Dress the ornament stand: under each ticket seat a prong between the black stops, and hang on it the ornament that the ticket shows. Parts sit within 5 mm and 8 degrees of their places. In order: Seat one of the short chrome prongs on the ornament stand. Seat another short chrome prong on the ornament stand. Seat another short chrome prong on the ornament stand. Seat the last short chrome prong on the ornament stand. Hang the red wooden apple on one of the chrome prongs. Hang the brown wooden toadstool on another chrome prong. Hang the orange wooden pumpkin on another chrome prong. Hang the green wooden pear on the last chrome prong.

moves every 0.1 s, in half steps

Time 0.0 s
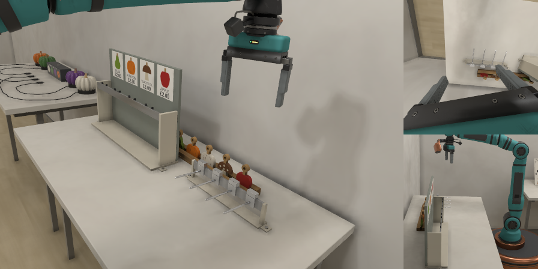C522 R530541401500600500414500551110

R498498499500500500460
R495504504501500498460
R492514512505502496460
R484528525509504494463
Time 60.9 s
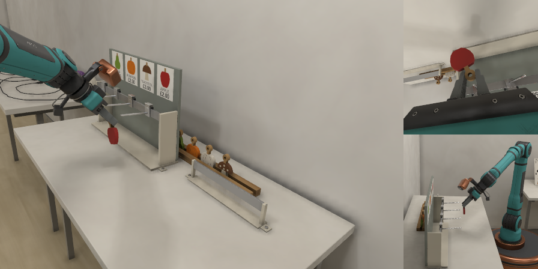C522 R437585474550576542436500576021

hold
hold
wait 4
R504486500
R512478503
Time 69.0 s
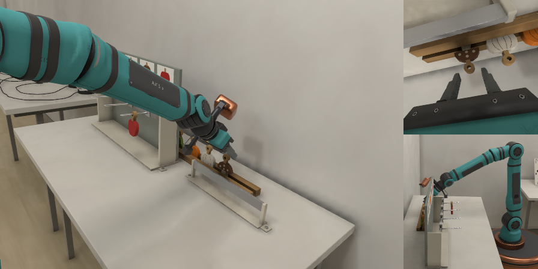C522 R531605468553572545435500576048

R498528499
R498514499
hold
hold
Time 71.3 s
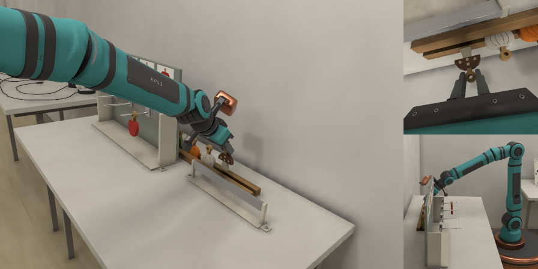C522 R530599468553572545435500576022

R435412482
R406436480
R384464480499500502500
R375484479
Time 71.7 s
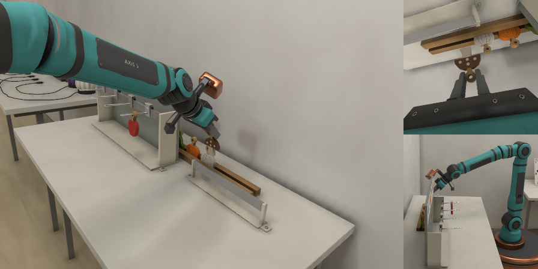C522 R515587465553572545435500576022

R373494480498500503500
R370498480
R370500480
R368498479498498503500
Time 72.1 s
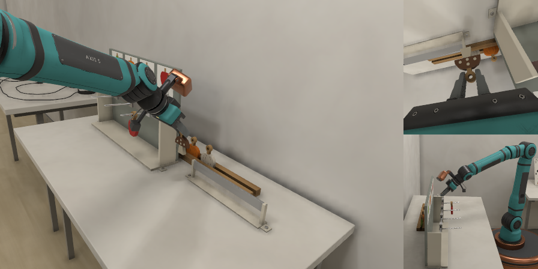C522 R491586462553572544436500576022

R369498482
R369498485
R370498492498500503500
R369498501
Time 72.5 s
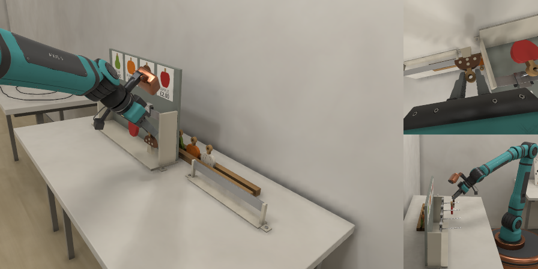C522 R468586459552573544435500576022

R370498516
R373498530498500503500
R380498549
R387498565
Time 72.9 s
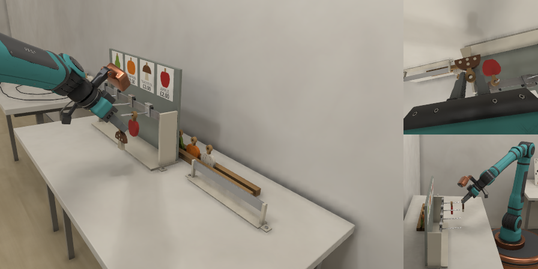C522 R445585464551574543435500576022

R396498580498498503500
R407498592
R420498598498500503500
R432496599
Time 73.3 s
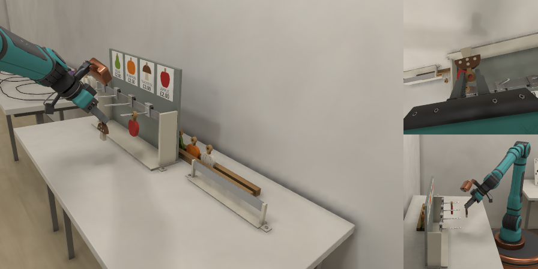C522 R427585480550576542435501576022

R444496590
R456496576
R470496554
R480496535
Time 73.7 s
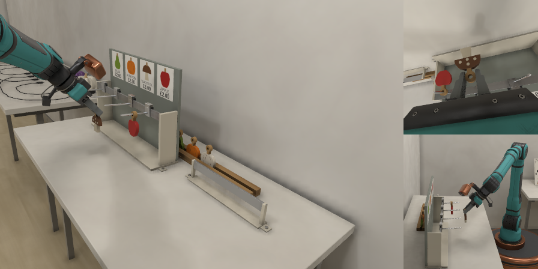C522 R419585495550576541436501576022

R491496518
hold
R500496500
hold
hold
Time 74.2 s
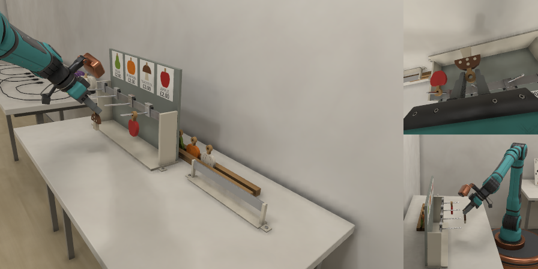C522 R417585497550576542435500576022

R501498498499500502500
hold
hold
hold
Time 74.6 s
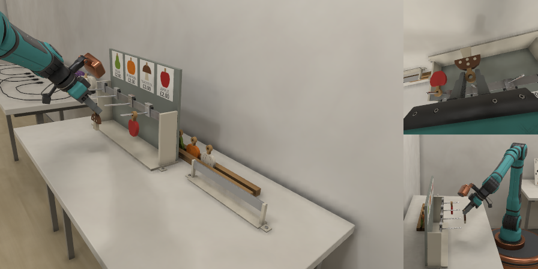C522 R417585497549577541435500576022

R507488500
R514482504
R522482510
R524488515
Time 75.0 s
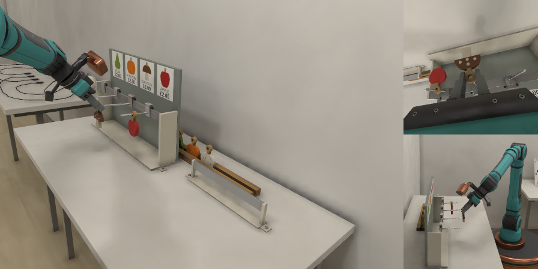C522 R420583499549577541435500576022

R524494518
R526498519
R527500520
R531500522
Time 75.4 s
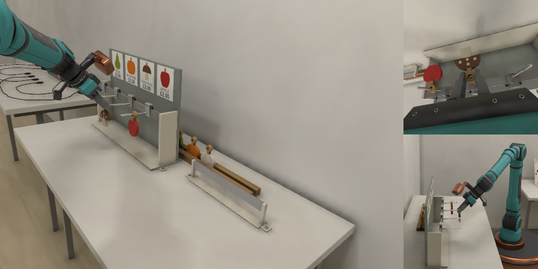C522 R425583503549577541435500576022

R536500526501500498500
R539500528
R533502526
R526502519
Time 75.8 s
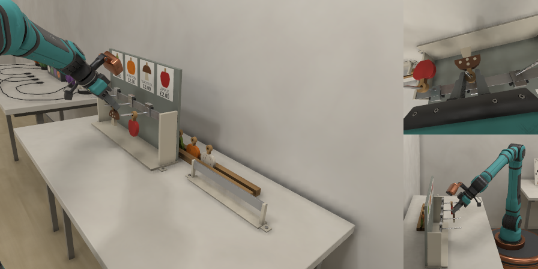C522 R431584508549576541435501576022

R515500510
hold
hold
hold
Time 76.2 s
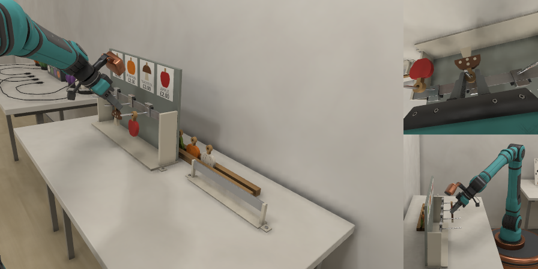C522 R432584509550576542435500576022

R501498498500500500526
hold
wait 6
R500496496
hold
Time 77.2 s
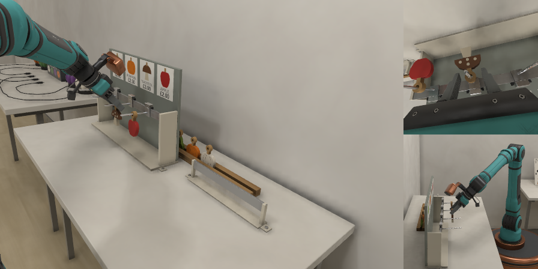C522 R432584509550576541435501576048

hold
R502498497
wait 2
R498496496500500500534
R490494489
R478494479
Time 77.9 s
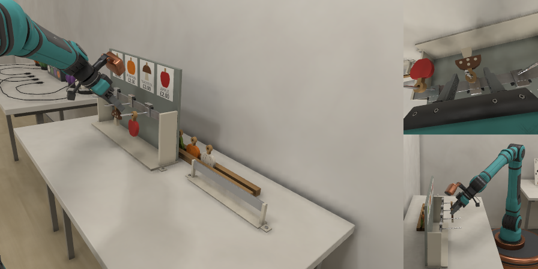C522 R432584509550576541435501576069

R462490463
R449488450
R445484438
R451482428501504503500
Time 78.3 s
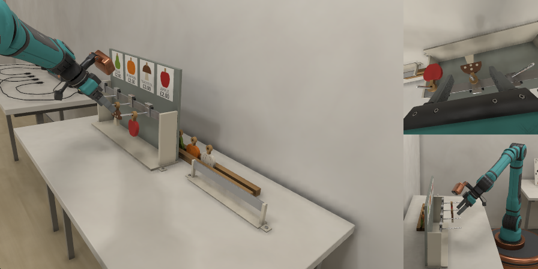C522 R423582501550576542435501576082

R492478421501514510500
R535474420502526516500
R573472421501536520500
R587472421501538520500
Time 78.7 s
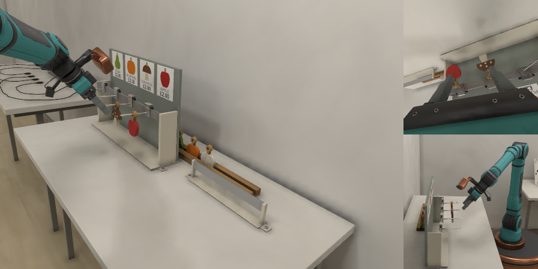C522 R427578487549580536446495584082

R593470419501540520500
R595470419500538519500
R597474424500538519500
R598478430500538519500
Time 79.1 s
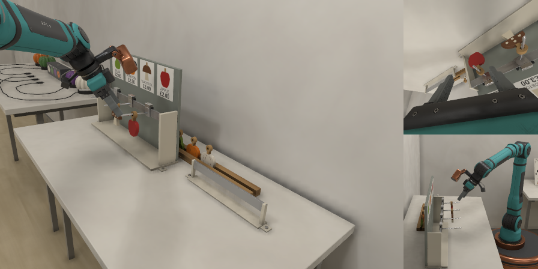C522 R444574473546585525469489594082

R598486437501540520500
R597490441501540520500
R600498448502540518500
R602504456501538517500
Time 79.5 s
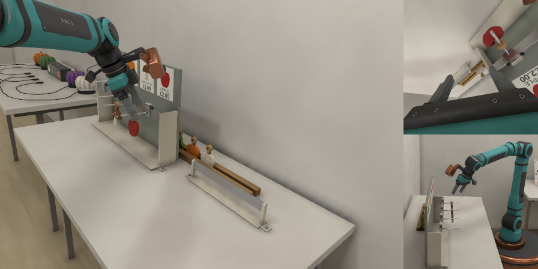C522 R461572462539591515495485599082

R602512464501538517500
R605518470500538519500
R605526477500540519500
R606532483501538520500
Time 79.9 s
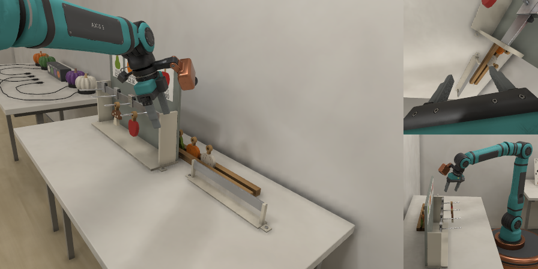C522 R480576456530595507521486597082

R606538490502538518500
R608542496501538517500
R607548500501538517500
R608550503500538519500
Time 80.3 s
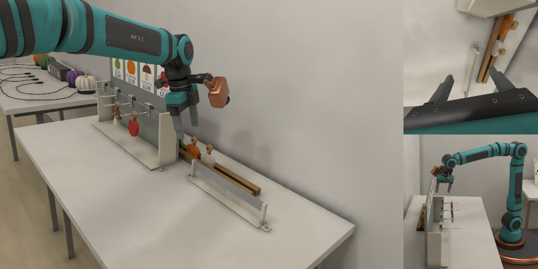C522 R500584456519598502545489589082

R608550503501538520500
R607550505502538518500
R601554506502538518500
R593560508501538517500
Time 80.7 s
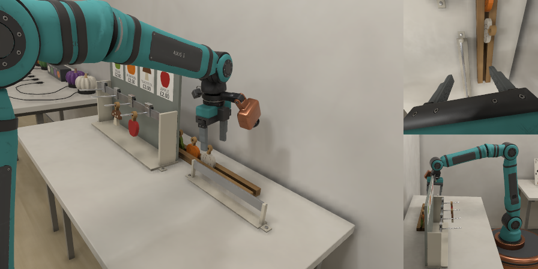C522 R519593456507600501566495575082

R581570512501528513500
R565574513500518507500
R546570513
R530560512
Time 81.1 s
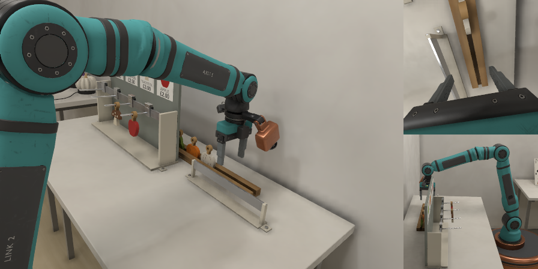C522 R533607459500600500576500565082

R516544508
R507528504
R502512501
hold
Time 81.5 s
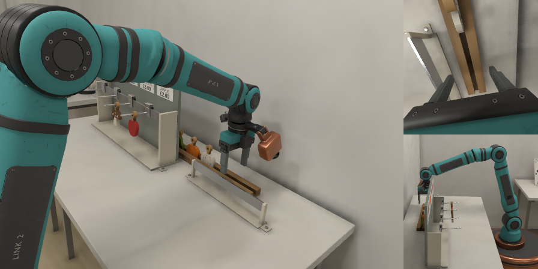C522 R535613460500600500576500565082

hold
hold
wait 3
R497510501
R497526501
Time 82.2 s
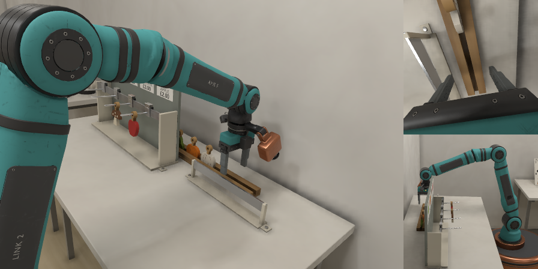C522 R535615460500600500576500565082

R496546502
R496554502
R496552502
R497538501
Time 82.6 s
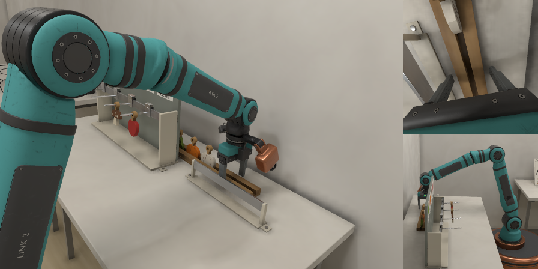C522 R535624461500600500576500565082

R498520499
R497506498
hold
hold
hold
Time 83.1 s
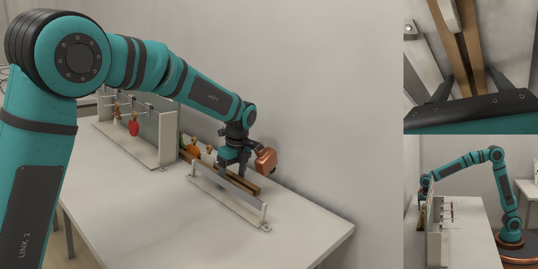C522 R534626461500600500576500565082

hold
hold
hold
R497498501
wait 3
R498496499500500500460
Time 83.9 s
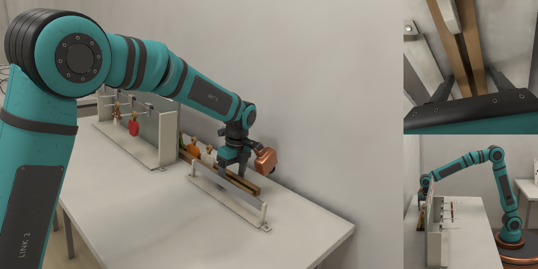C522 R534626461500600500576500565081

R498496499500500500460
R498496499500500500460
R498498499500500500490
R498498499500500500490
R498498499500500500490
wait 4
R507498490
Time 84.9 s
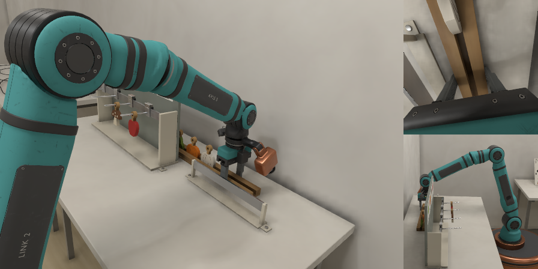C522 R534626461500600500576500565060

R517498478
R532498461
R543498449
R547498442
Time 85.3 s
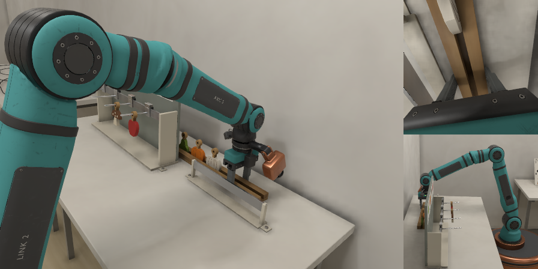C522 R540626454500600500576500565060

R549498439
R549496439
R551496440
R550496442
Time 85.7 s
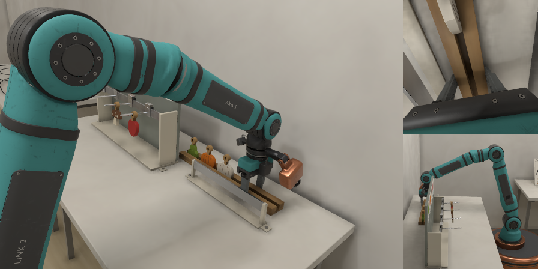C522 R549626443500600500576500565060

R549496439
R549496439
R548496441
R547496442
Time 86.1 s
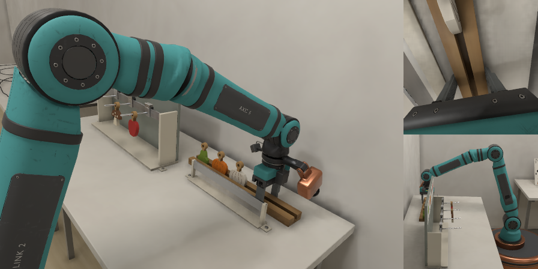C522 R559626432500600500576500565060

R544496447
R535496456
R525496469
R511496483
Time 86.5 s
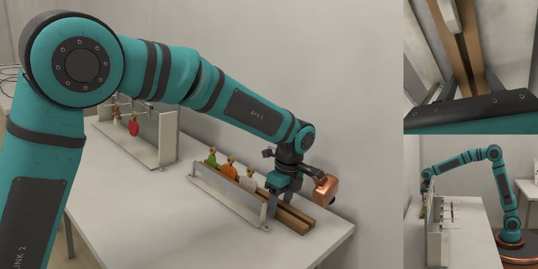C522 R565626425500600500576500565060

hold
R499496497
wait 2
R498496499500500500516
hold
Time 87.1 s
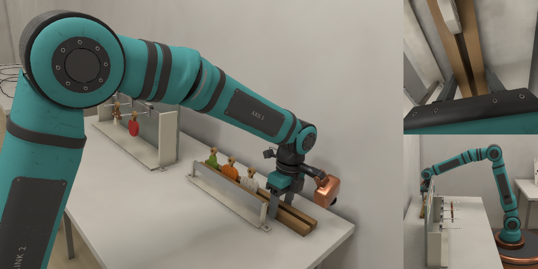C522 R565626424500600500576500565061

hold
hold
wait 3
R498496499
R498484499
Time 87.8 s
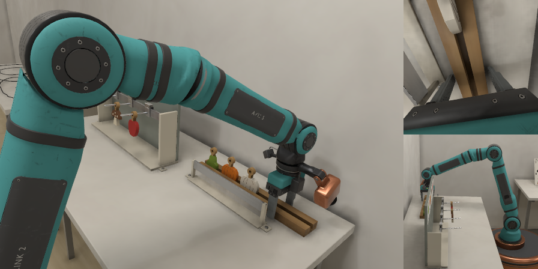C522 R565626424500600500576500565076

R497468501
R494448501
R492436505499498497500
R492436509498488492500
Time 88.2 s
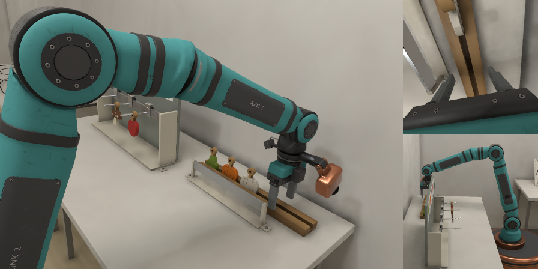C522 R565617425501600500576499566076

R489444514499476487500
R484450518499468483500
R481452521500464478500
R478454524498464477500
